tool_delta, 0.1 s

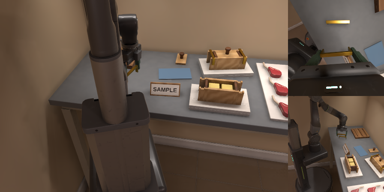R -81 580 894, -3 100 2, 49 0 87, 97. Base. Camera 704, -3 63 78, 100 4 0

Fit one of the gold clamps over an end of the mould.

R446519493500500493490 B500500500
